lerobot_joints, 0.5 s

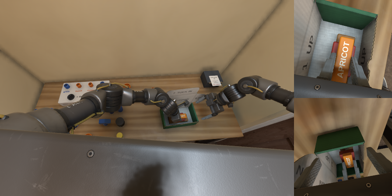R joints 53 51 -85 86 -55 6 16, 432 -307 121, -10 46 -88, -98 -20 0, 100. L joints 48 -8 -97 63 -38 -26 -118, 401 -182 67, 8 -46 -88, -98 -20 1, 31. Torso joints 917. Base. Head 4 62. Camera 115 4 834, 47 3 -88, 7 -100 0
{"right_j1.pos": 52.6, "right_j2.pos": 51.4, "right_j3.pos": -84.8, "right_j4.pos": 86.2, "right_j5.pos": -55.3, "right_j6.pos": 6.1, "right_j7.pos": 16.1, "right_grip.pos": 91, "left_j1.pos": 47.8, "left_j2.pos": -8.4, "left_j3.pos": -96.7, "left_j4.pos": 62.6, "left_j5.pos": -37.8, "left_j6.pos": -26.1, "left_j7.pos": -118.2, "left_grip.pos": 29, "t1.pos": 917.4, "forward.pos": 0.0, "left.pos": 0.0, "turn_left.pos": 0.0, "pan.pos": 4.1, "tilt.pos": 62.1}

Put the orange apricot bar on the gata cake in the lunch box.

{"right_j1.pos": 52.6, "right_j2.pos": 51.4, "right_j3.pos": -84.8, "right_j4.pos": 86.3, "right_j5.pos": -55.3, "right_j6.pos": 6.1, "right_j7.pos": 16.1, "right_grip.pos": 91, "left_j1.pos": 47.6, "left_j2.pos": -8.0, "left_j3.pos": -96.9, "left_j4.pos": 63.0, "left_j5.pos": -37.2, "left_j6.pos": -26.2, "left_j7.pos": -118.4, "left_grip.pos": 41, "t1.pos": 917.4, "forward.pos": -0.1, "left.pos": 0.0, "turn_left.pos": 0.0, "pan.pos": 4.0, "tilt.pos": 62.1}
